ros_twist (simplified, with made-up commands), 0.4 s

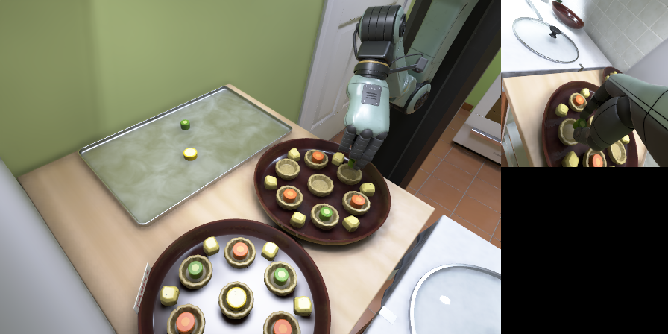R 447 35 77, 3 2 -100, 86 52 3, 8, tips 19 37 148, 21 74 150, 8 53 80, -13 50 71. Base. Camera 969 167 511, -54 -44 -71, -68 73 7

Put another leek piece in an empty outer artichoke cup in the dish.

twist: {linear: {x: -0.004, y: 0.001, z: -0.037}, angular: {x: 0.00, y: 0.00, z: 0.02}}
gripper: {position: 0.000}
thumb: {thumb_x: 0.000, thumb_y: 0.000, thumb_z: 0.000}
index: {index_x: 0.000, index_y: 0.000, index_z: 0.000}
middle: {middle_x: 0.000, middle_y: 0.000, middle_z: 0.000}
ring: {ring_x: 0.000, ring_y: 0.000, ring_z: 0.000}
cmd_vel: {linear: {x: 0.000, y: 0.000}, angular: {z: 0.000}}
